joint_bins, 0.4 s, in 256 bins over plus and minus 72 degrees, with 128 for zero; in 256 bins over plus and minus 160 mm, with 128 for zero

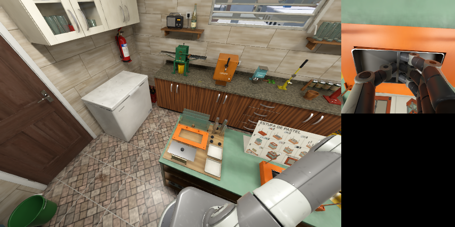R joints 41 61 -12 79 -1 45 -152, 483 -504 61, -1 -7 -100, 8 99 -7, 0, tips 0 -13 174, 30 10 177, 0 10 177, -30 10 177. Torso joints 923. Base. Camera 16 184 934, 66 24 -72, 34 -94 0

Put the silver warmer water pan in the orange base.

132 131 131 121 127 137 122 0 128 128 128 128 128 128 128 128 128 128 128 128 128 128 128 128
